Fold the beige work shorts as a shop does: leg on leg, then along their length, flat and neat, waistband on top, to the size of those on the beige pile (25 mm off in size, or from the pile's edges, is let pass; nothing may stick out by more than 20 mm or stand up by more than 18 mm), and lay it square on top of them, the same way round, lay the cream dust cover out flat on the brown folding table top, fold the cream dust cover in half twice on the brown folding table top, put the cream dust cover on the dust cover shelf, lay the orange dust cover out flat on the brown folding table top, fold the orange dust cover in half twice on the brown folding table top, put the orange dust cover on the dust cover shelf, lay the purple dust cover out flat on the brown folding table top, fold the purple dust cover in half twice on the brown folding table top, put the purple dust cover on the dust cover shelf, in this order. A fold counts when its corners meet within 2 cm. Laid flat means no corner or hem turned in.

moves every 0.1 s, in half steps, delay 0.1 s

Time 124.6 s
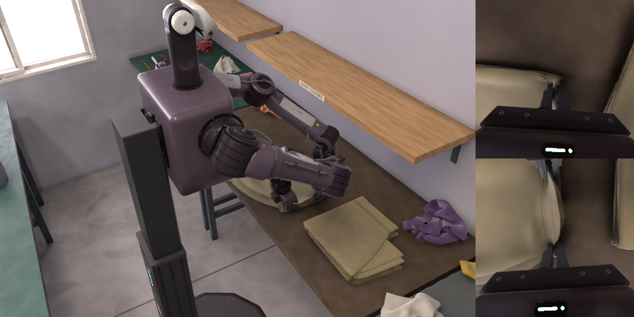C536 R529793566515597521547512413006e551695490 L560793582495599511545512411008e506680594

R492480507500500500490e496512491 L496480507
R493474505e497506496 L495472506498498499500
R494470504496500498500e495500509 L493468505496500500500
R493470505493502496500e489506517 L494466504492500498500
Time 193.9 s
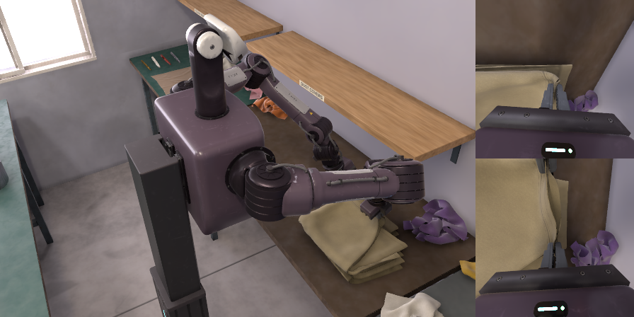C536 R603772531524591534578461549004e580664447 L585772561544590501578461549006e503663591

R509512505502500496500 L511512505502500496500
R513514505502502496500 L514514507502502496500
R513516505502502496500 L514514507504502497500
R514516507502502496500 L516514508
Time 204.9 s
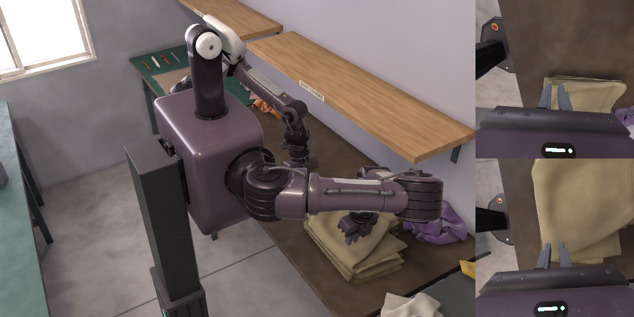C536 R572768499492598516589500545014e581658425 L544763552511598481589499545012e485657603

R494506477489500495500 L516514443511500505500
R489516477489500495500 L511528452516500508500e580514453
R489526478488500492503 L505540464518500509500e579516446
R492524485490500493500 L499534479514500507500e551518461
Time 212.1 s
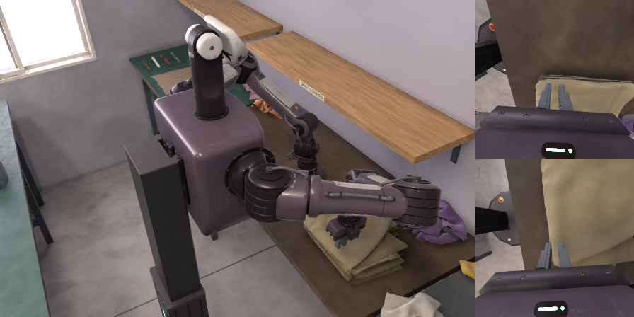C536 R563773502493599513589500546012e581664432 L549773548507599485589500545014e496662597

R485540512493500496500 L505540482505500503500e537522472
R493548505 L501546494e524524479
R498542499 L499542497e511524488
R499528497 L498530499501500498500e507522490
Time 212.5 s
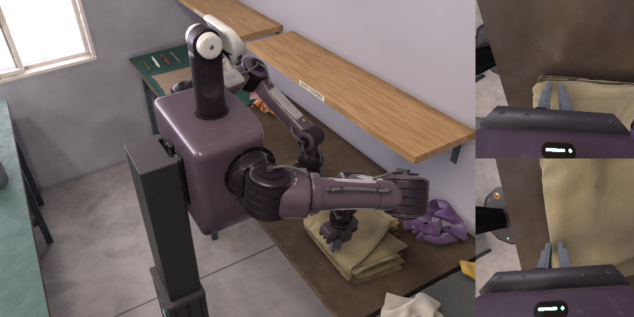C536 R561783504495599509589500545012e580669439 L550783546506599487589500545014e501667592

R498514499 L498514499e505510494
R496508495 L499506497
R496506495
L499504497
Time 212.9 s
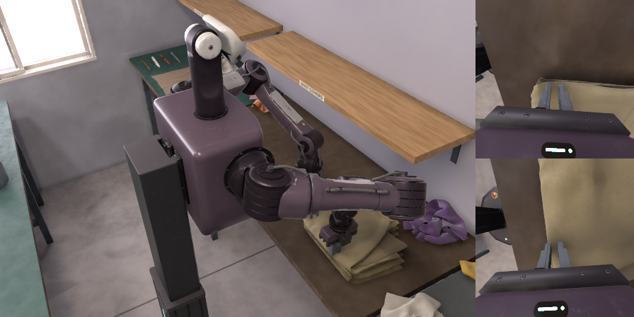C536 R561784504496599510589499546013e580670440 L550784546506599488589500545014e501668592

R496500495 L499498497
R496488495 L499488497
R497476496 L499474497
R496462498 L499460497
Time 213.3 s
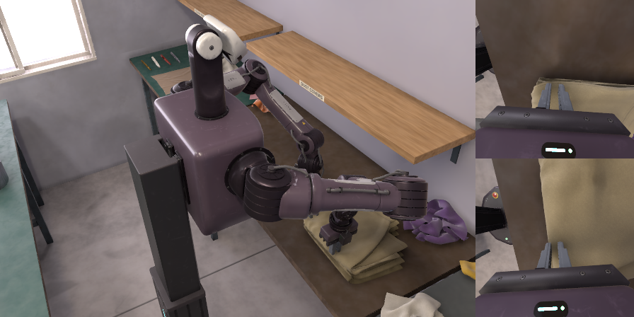C536 R561782503495599509589500546012e580669438 L550782546506599488589500545014e501667593

R491460509 L507460504498500499500
R485474526502500501500 L525474513495500497500
R480486539504500502500 L539488520495500497500
R478492543 L543494522495500497500
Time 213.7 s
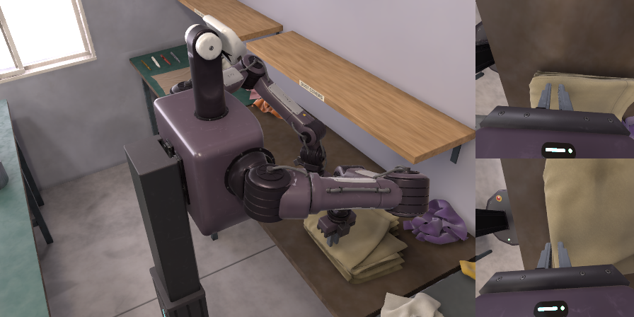C536 R559776509494599511589500546012e580667441 L555776549508599485589500545014e500664594

R478500538502500501500 L537500519495500497500
R483512529504500502500 L529510515495500497500e509506491
R489524517 L517522506e514512487
R495538506 L506534501e514522485
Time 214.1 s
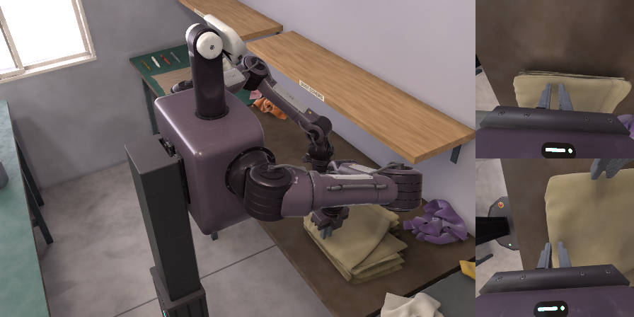C536 R555778516493599512589500545012e579670447 L562779552509598481589500545014e502666592

R497540501e492520516 L499536497e511524488
R499528497 L498526499e507518490
R498512499 L500514500e506510492
R497506496
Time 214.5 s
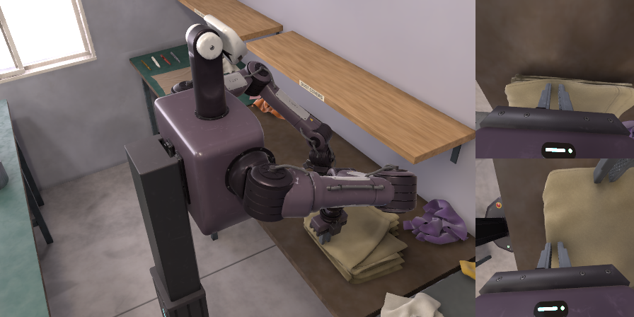C536 R555784516493599513589500546012e578673449 L562785552509598482589500545014e503669590

hold
hold
R499498497 L498494499
R499488497 L497484501
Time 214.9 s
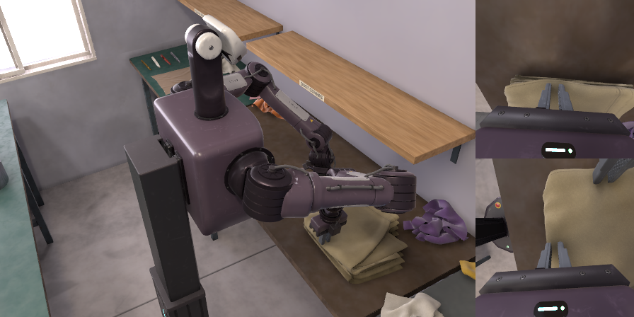C536 R555784516494599513589500546012e578673449 L562784552509598482589500545014e503669590

R498474499 L499470502
R496458500 L502456501501500498500
R491460509504500502500 L513460505504500493500
R486476524507500504500 L529476515507500486500
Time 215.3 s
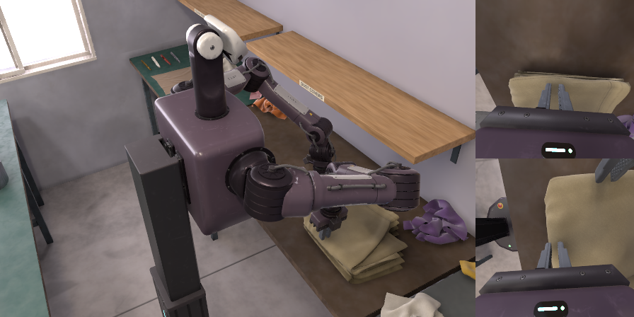C536 R554777517493599514589500546012e579669447 L564777553512598483589497545014e501665593

R482490531507500504500 L541488521512500481500
R482494536507500504500 L546494524512500481500
R483498534509500505500e495506515 L543500522511500483500e511500492
R484506528507500504500e495508513 L537508516510500485500e513504488
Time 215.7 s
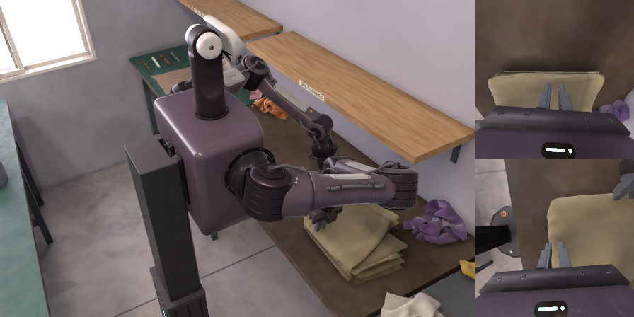C536 R551776525490598519589500545012e578671450 L574776558525596491588482544014e502664592

R487520516505500503500e494516512 L522520509506500488500
R493538505 L507536504
R498540499 L500540500
R500528500 L498530499
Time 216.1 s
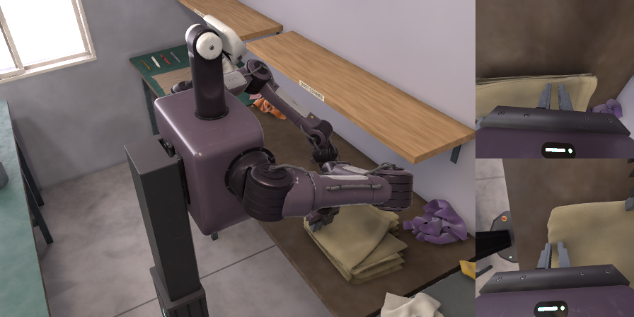C536 R549783527488597521589501546012e577675452 L577783560530595493587476544014e503669590

R499514497 L498514499
L496504498
R499506497
L498504499
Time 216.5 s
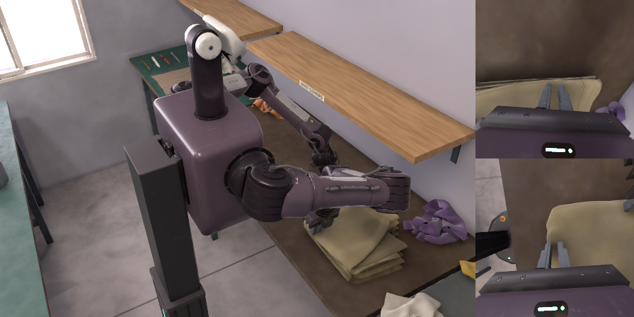C536 R549784527489597522589500545012e576676452 L577784560530595493587476544014e503670590

hold
hold
R499494497 L498492499
R500480496 L498478499
R504464497501500498500 L498464499
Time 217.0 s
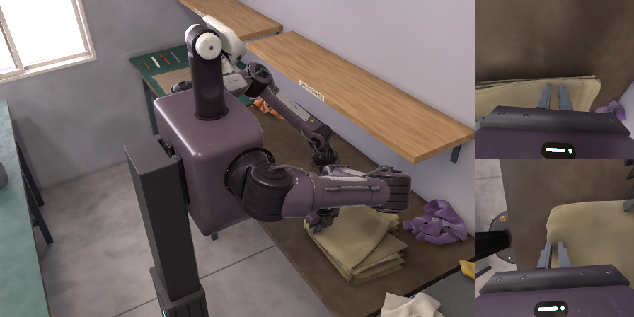C536 R549782527489597522589500546012e577675452 L577782560530595493587476544014e503669590

R510454498502500496497 L496456498501500498500
R525462499502500492500 L497466496502500496500
R542478501502500487500e505476498 L499486497502498496500
R555488503503502486506e504482497 L500494500505498496500
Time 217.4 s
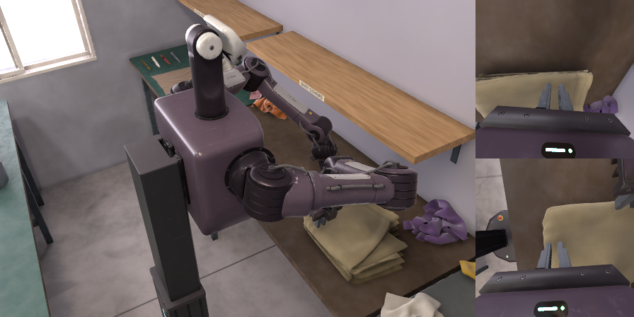C536 R555775527494597523589494545008e578670450 L577776560532595494586474544014e501665593

R558492505505502485500e504488493 L501496498503500495500
R556494504505500485500e504488493 L499498497503500495500
R553494502504500484500e502488501 L496498498503500495500
R552494504503500486500 L496496498503500495500
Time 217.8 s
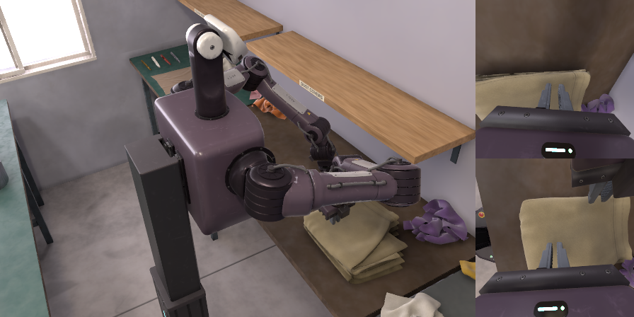C536 R568773529506596526588483544008e579666448 L577776560536593497585469543014e500665593

R554496505505500487500 L498496499502500496500
R555496508506500488500 L500498500502500496500
R555498508505500487500 L500498500503500495500
R555498508504502488500 L502498501503500495500e507500495
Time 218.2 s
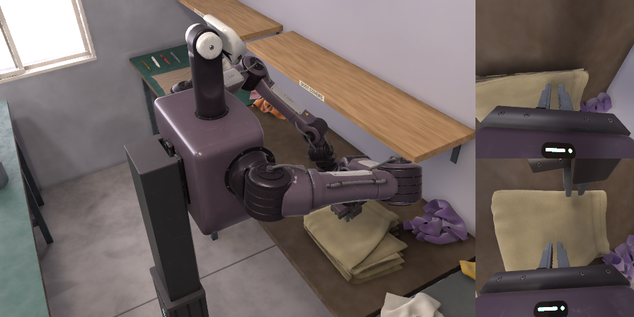C536 R581773530515594529586473544008e579666447 L577775560539592498584466543014e499665594

R552498508505500489500 L510498503502500496500
R554500509505500489500 L517498506502500496500
R554502509505500491500 L522498509502500496500
R553502511505500491500e496504516 L525498513502500496500
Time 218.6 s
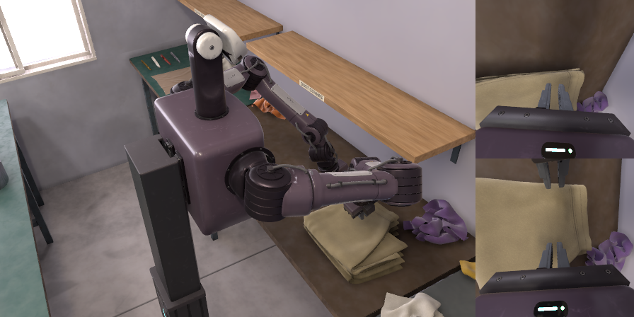C536 R593773533522592533583465543008e579667448 L581775562541591499583463542014e501665593

R553502511505500491500e496502516 L528498512502502496500
R552500513505500491500 L531496514502500496500
R551502510505500491500 L532496516503500495500
R551504510506500492500 L534498517
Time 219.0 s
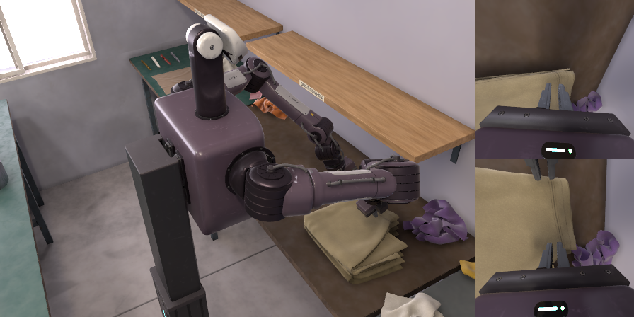C536 R605774536528589535581458541008e579667450 L588775565544590501582460541014e503666591

R549508509505500494500 L534500517502500496500
R539518507504500493500 L527508514
R526528506503500495500 L519520507501500498500
R512538504 L509534505
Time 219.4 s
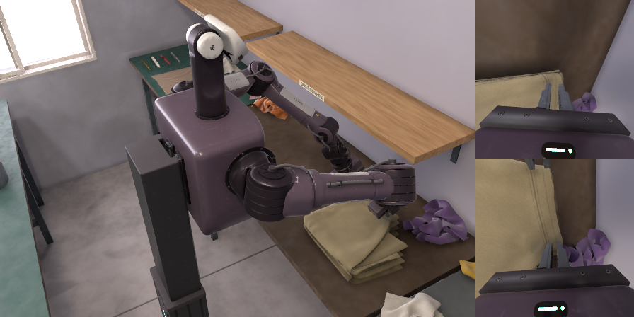C536 R614778538532587538579454540008e578670452 L594777568545589501581458541014e505668589

R503542499 L500546500e517532475
R497534496 L499538497
R497520496 L497522496
R499524497 L496520498
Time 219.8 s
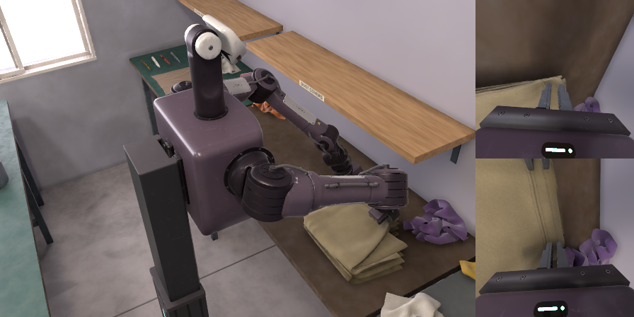C536 R615783538533586539578452539007e575676455 L595783569547588502580457541013e508673585

hold
R497522496
R497520496 L496518498
R497510496e498498508 L496508498
R497496496 L496494498
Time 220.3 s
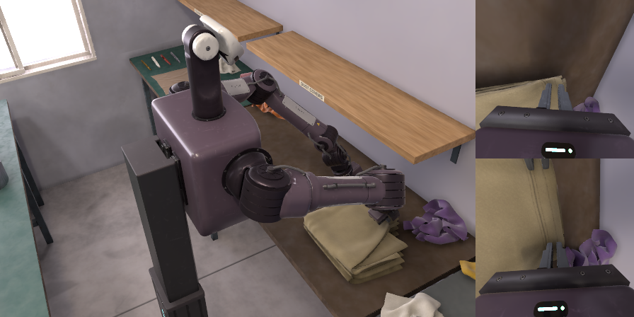C536 R615783538533586539578452539007e575676455 L595783569546589502580457541013e508673585

R497474496 L496472498
R497454492500500500517 L494450499500500500516
R495446479502500501500 L479444505498498499500
R490456463504502506528 L465454511495496497525
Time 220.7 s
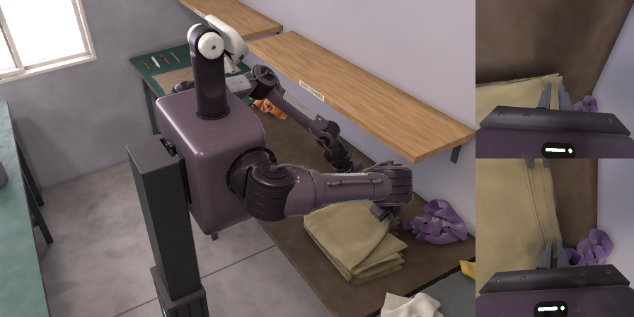C536 R615777538532587538579453540008e578670450 L595777569546589501581458541014e504667590

R491468453504502509500 L457468518492496498500
R492476449503500511526 L454478519489498499529e462482530
R493484447503500511500 L452484518489498499500
R491486446503500511511 L450486519489498499510
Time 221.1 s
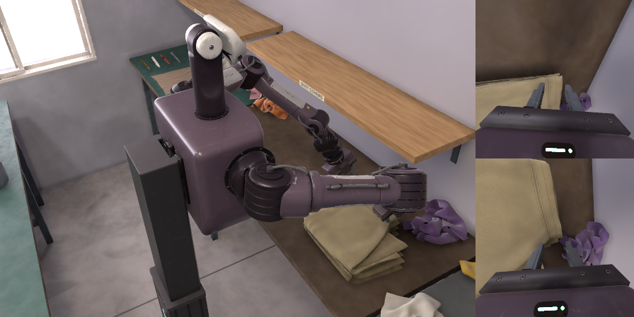C536 R613771527526588540582458538047e581665437 L585770573547588497579460546048e494663598

R488488444503500511500 L449488517488498501500
R485486445505500512510e500484451 L450488515488498501511
R484486447504498513500 L449490512489500503500
R484488447504496513510 L451492509488502505509
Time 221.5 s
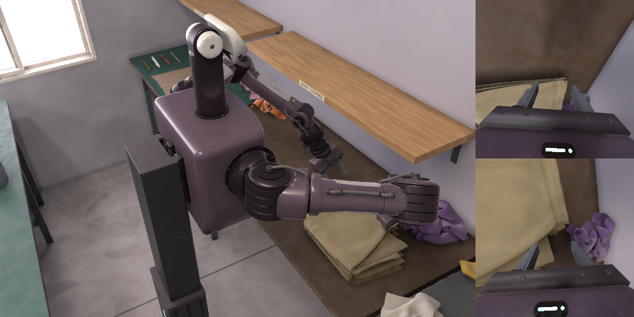C536 R611768517520588543585463537068e581662427 L576768577547588491579464550069e485661602

R483490446504496513500 L452492507487504504500
R480490447503496515510 L450492506485504503510e452506514
R477490448503496517500 L449492503484504505500e456508511
R476492450501496516509 L447496502485504508510
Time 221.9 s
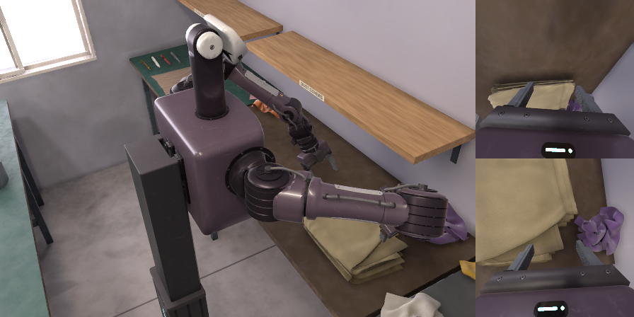C536 R607766504508588546588472538088e579659413 L563766579543588479581473552088e471661607

R476494450501496516500 L449494499483504507500
R474496446503496517513 L449496499483506507512
R473496448502496519500 L450498497483506507500
R473496452502494519500 L452498493482506509500
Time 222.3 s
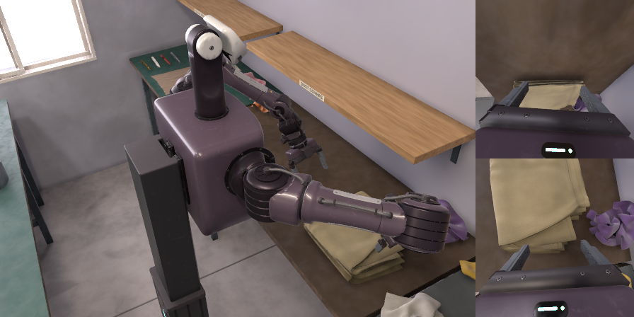C536 R602764492495588547590483541110e576658404 L552766579537587467584484551110e464661608

R480496465502496514500 L462498494486504506500
R487498478500498509500 L477498497491502504500
R492500489e497510496 L487500498
Re500512500
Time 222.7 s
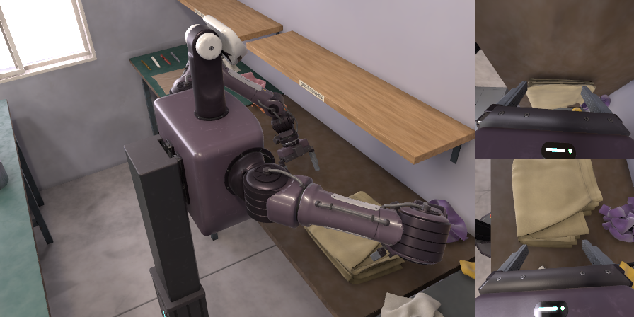C536 R598764486486587548590491543110e574659400 L545765578532585458586492550110e461661608

hold
hold
R490500506496500498490 L497498489501502503491
R481504515492500498470 L495498479504502505473
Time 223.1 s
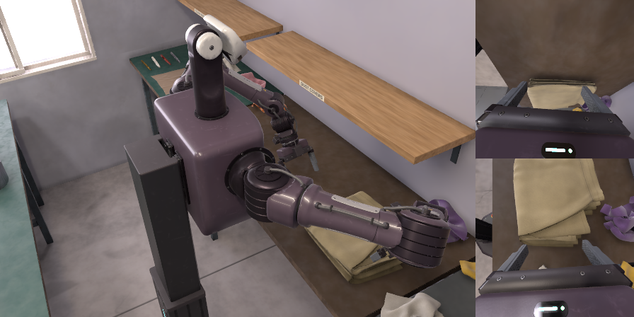C536 R598764486486587547590492543110e574659400 L545765578532585458586493550110e461661608

R472508524485498499500 L495502466507504508500
R467510530479498498460 L493504456508504511460
R465512534479500496463 L493504452511504510464
R466514532479500496460e520498566 L493506452511504510460e539494493
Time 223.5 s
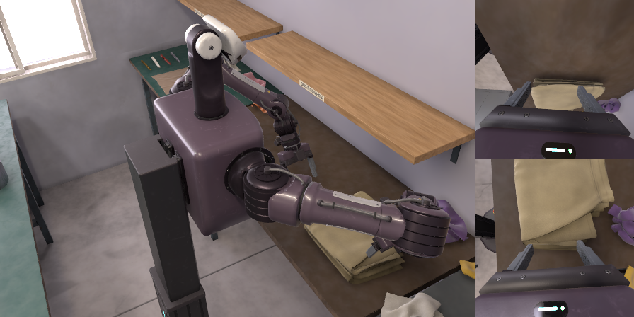C536 R592766492487592536589496545073e578659410 L544766570525589462588496548079e466660608

R468516528480500494471e518498570 L494508450511502510473
R472516528482500495468 L494508450512502511471
R471518526484498496500 L492510449512502511500
R474518525487498495491 L495510453512500511492
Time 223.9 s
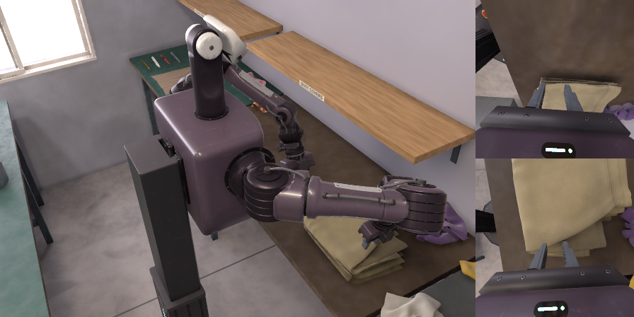C536 R585770499489597522589500545019e581660424 L543768559517594469589499545028e476660606

R474516525488500494500 L496512451515500510500
R477516524489500495500 L497512449516500508490
R478518520489500495500 L497514449516500508500
R482524518491500495500 L495516453516500508500e571508462
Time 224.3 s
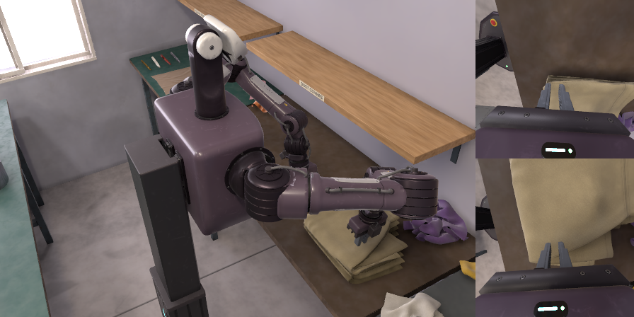C536 R580775504493599513589500546014e581662436 L542771548510598480589500546012e489662601

R487534512495500497500 L498518465515500505500
R495542502 L502516479512500504500
R498534499 L501510489507500504500
R498520499 L500502496
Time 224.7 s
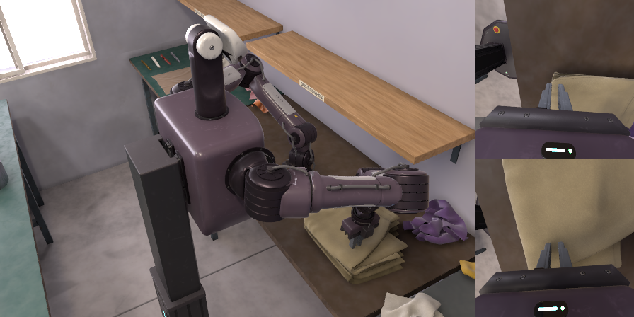C536 R578783506495599509589500545014e580668441 L543775542506599490589500545012e499664595

R496508498
L498500499
R496502498
R495502497
